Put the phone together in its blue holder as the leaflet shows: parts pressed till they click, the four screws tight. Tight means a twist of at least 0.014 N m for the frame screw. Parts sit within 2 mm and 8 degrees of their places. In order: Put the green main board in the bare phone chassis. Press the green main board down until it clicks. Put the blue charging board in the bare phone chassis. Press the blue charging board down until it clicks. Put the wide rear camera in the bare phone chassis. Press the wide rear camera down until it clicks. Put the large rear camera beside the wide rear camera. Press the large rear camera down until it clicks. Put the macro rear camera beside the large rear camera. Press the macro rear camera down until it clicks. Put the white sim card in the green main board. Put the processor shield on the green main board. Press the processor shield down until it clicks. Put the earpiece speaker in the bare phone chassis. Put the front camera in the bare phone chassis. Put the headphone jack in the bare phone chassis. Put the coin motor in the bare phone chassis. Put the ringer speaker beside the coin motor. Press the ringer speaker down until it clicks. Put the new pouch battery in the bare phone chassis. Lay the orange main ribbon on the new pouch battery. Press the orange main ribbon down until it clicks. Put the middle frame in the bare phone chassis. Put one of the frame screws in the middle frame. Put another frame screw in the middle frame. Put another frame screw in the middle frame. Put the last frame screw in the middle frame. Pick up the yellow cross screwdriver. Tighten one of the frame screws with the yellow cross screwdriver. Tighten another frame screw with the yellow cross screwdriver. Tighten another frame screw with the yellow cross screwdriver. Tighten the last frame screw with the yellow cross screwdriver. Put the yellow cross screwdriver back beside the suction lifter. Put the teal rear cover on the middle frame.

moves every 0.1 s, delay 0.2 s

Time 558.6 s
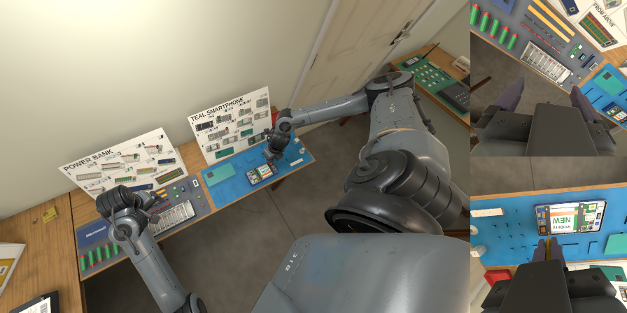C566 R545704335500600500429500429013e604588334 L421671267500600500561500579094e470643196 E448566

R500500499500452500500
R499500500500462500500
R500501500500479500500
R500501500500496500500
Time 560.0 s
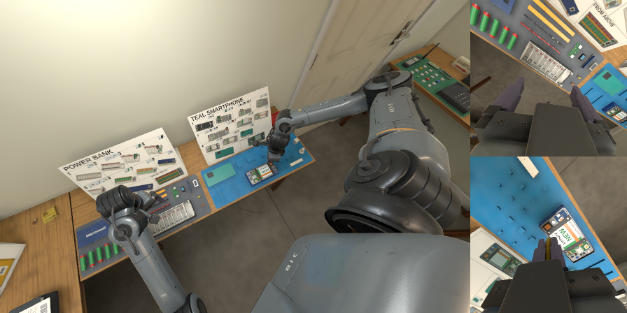C566 R545705335500600500496500400013e603588334 L421672267500600500561500579094e470643196 E448566

R500501498499503500500
R500501499499500500500
R500501498499497500500
R500500499500499500500
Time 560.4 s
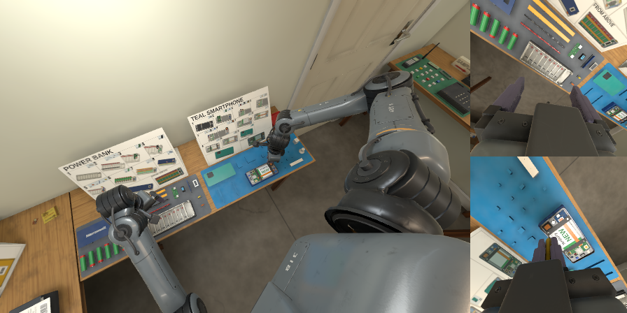C566 R545705334500600500496500400013e603588334 L421671267500600500561500579094e470643196 E448566

R500500499500503500500
R500501500499502500500
R500501500499499500500
hold
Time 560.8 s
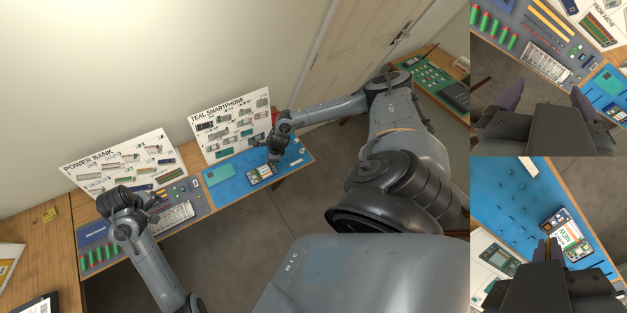C566 R545705334500600501496501400013e603588334 L421671267500600500561500579094e470643196 E448566

hold
R500501500500514500500
R500501500500530500500
R501501501500542500500
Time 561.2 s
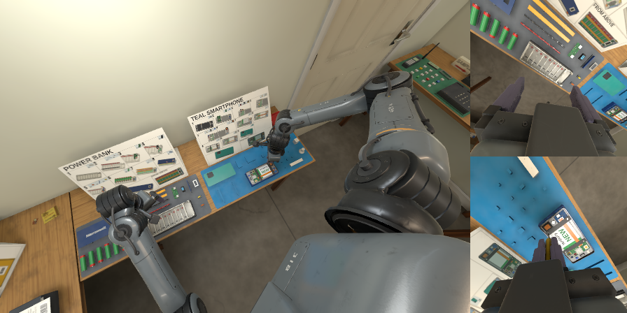C566 R545705335500600500494500400013e603589334 L421672267500600500561500579094e470643196 E448566

R501501501500551500500e500498501
R501501500500555500500
R501501500500556500500
R501501500500556500500
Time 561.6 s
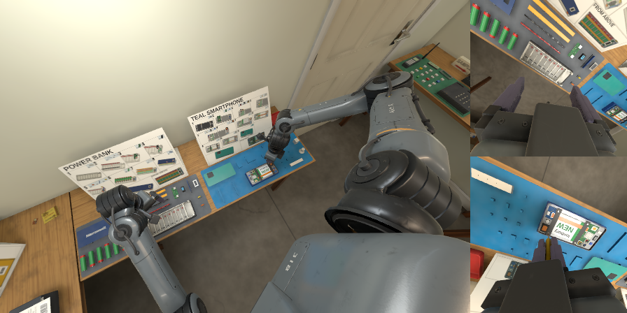C566 R545705335500600500426500433013e603588334 L421672267500600500561500579094e470643196 E448566

R501501500500555499500
R501501500500555499500
R501501500500556500500
R501501500500556500500
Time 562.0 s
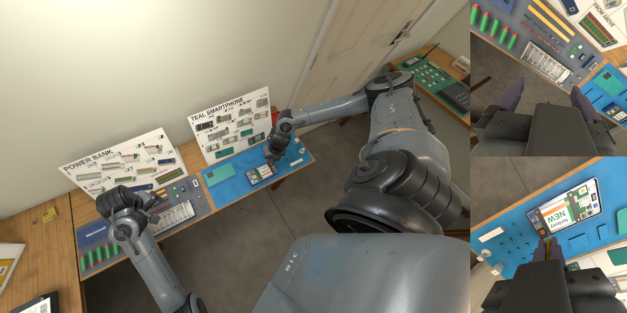C566 R545705335500600500400500501013e604589334 L421671267500600500561500579094e470643196 E448566

R501501500500555499500
R501501499500555499500
R501501499500555500500
R501501499500556500500
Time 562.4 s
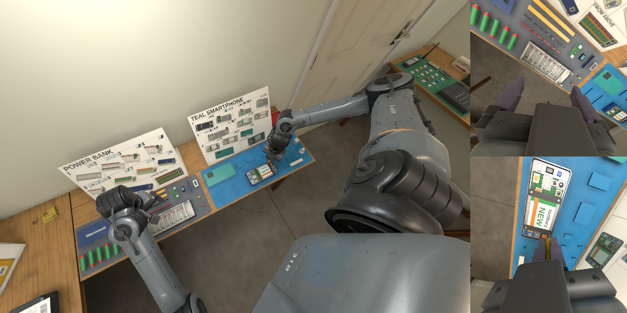C566 R545705335500600500434500575013e604589333 L421671267500600500561500579094e470643196 E448566

R500501499500556500500
R500501499500555500500
R500501499499555500500
R500501500499555500500
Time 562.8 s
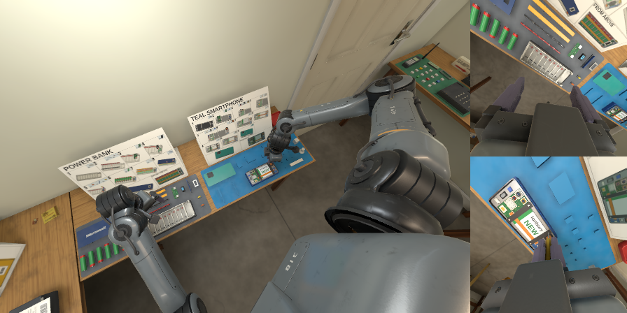C566 R545705334500600501513499599013e605590332 L421671267500600500561500579094e470643196 E448566

R500501499500555500500
R500501499500555500500
R500501499500554500500
R500501500500549500500
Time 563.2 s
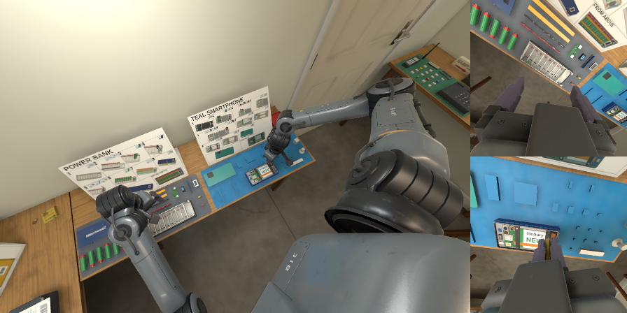C566 R545705334500600500583500556013e606592331 L421671267500600500561500579094e470643196 E448566

R500501500500539500500e500500500
R500501500500520500500
R500500500500503500500
R500499500500497500500
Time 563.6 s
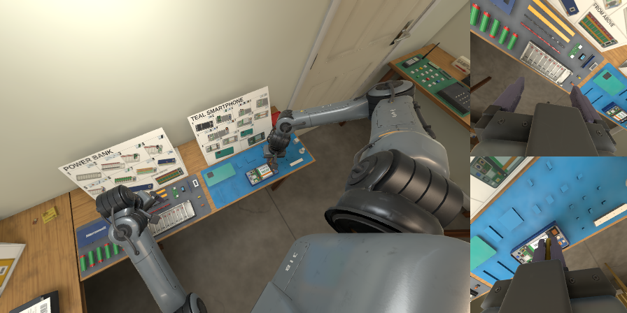C566 R545705334500600500600500495013e606592331 L421671267500600500561500579094e470643196 E448566

R500497500500496500500
R500497500499485500500
R500499500500472500500
R501500500500459500500
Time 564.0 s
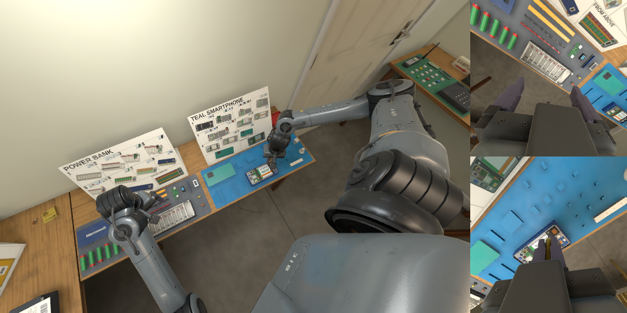C566 R545704334500600500600500500013e606591331 L421672267500600500561500579094e470643196 E448566

R501500500500449500500
R500500501500446500500
R500500501500446500500
R501500501500445500500
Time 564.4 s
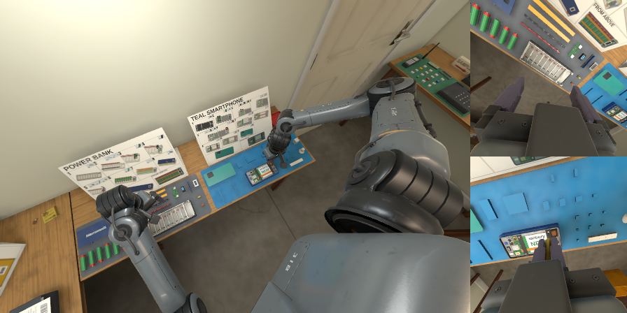C567 R545704334500600500572500570013e606590332 L421672267500600500561500579094e470643196 E448566

R500500501500445500500
R500500500500445500500
R500500500500445500500
R500500501500445500500
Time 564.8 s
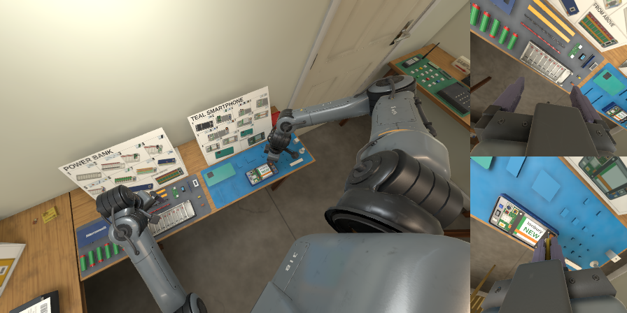C566 R545704334500600500507500600013e605590332 L421672267500600500561500579094e470643196 E448566

R500500501500445500500
R500500501501445500500
R500500500500445500500
R499500500500445500500
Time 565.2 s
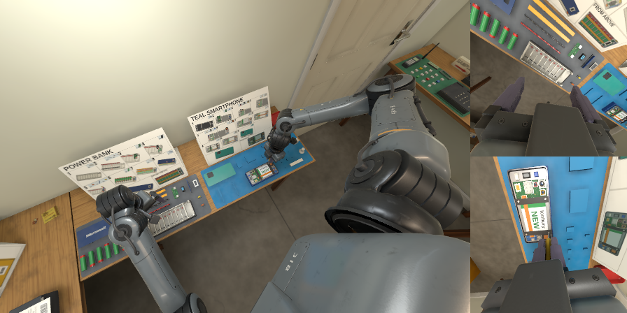C566 R545704335500600500423500564013e605589333 L421672267500600500561500579094e470643196 E448566

R499500500500445500500
R499500500500445500500
R500500500500445500500
R499499500500445500500
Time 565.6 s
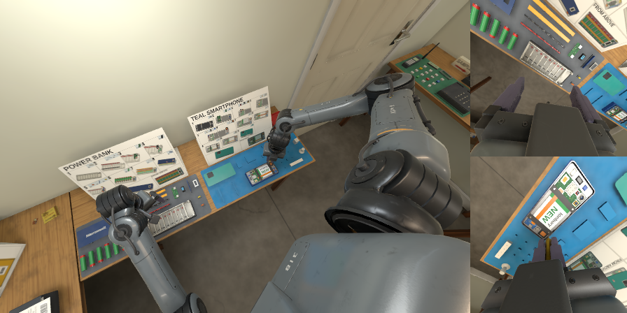C566 R545704335500600500401500485013e604589333 L421672267500600500561500579094e470643196 E448566

R499499500500445500500
R500500499500445500500
R500500500500446500500
R500500500499452500500
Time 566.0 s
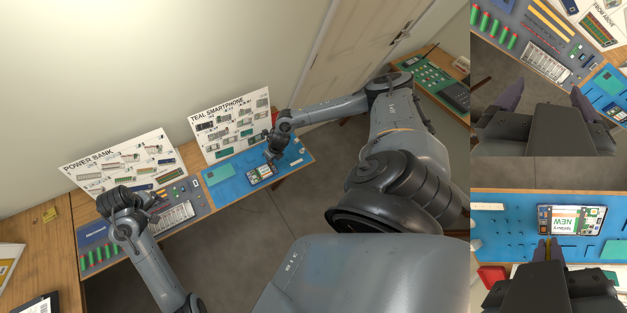C566 R545704335500600500436501423013e603588334 L421672267500600500561500579094e470643196 E448566

R500500500499462500500
R499501500500479500500
R500501499500495500500
R500502499
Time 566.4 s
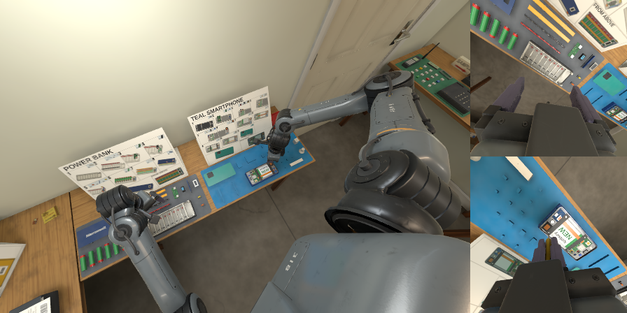C566 R545704335500600500496500400013e603588334 L421672267500600500561500579094e470643196 E448566

R500503500500501500500
hold
hold
hold
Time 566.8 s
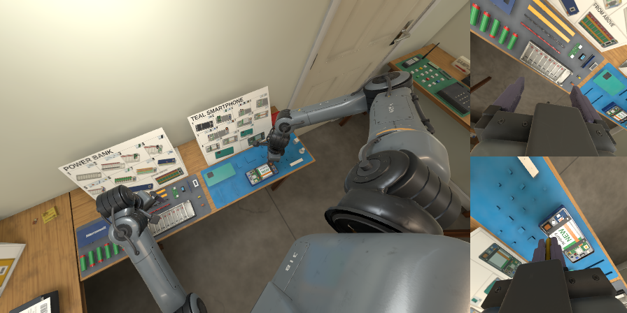C566 R545705335500600500497500400013e603589334 L421672267500600500561500579094e470643196 E448566

R500501500500514500500
R500501500500530500500
R500501500500543500500
R501501500500551500500
R501501500500555500500
